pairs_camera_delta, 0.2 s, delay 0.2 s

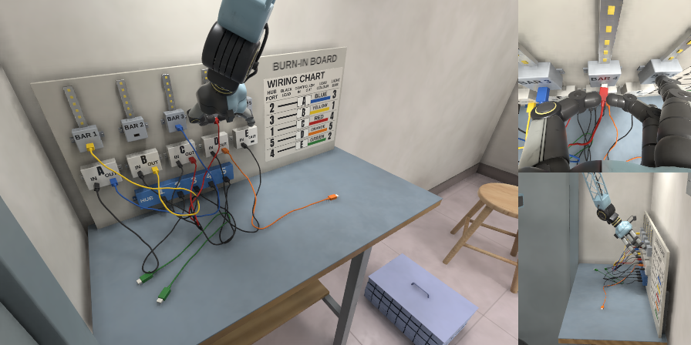R -118 -148 726, -25 23 94, 91 -27 31, 7, tips 0 -18 159, 30 94 177, 0 13 160, -30 94 177. Camera 505, -3 -86 -51

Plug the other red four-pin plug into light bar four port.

position x=+2 y=+1 z=-2 rotation rx=+0.0 ry=-0.9 rz=-0.5 grip=-7 thumb thumb_x=+0 thumb_y=+23 thumb_z=-16 index index_x=+0 index_y=+0 index_z=+0 middle middle_x=+0 middle_y=-33 middle_z=-25 ring ring_x=+0 ring_y=+0 ring_z=+0
